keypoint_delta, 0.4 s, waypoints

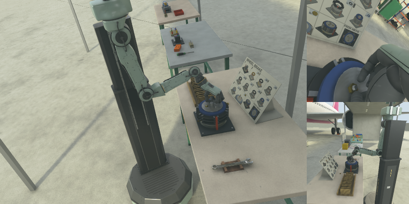R 224 1016 1358, -6 99 -11, 90 0 -44, 11, tips 21 34 129, 23 76 130, 8 52 90, -13 49 79. Base. Camera 1156, -11 56 82, 98 19 0

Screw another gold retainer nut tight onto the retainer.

R495499511506500492501500504t502502499i500501500m500500500r500500500 B500500500
